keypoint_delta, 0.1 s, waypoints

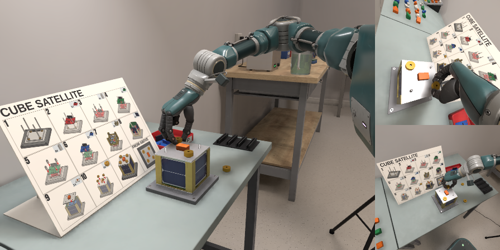R -28 297 791, 0 100 0, -91 0 -42, 16, tips 14 32 124, 24 62 125, 6 64 125, -10 40 63, -21 39 56. Base. Camera 420, 0 31 95, 100 1 0

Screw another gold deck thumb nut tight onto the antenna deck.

R500499501489501486511501513t501513496i499493498m500492497r500500498l500500498 B500500500
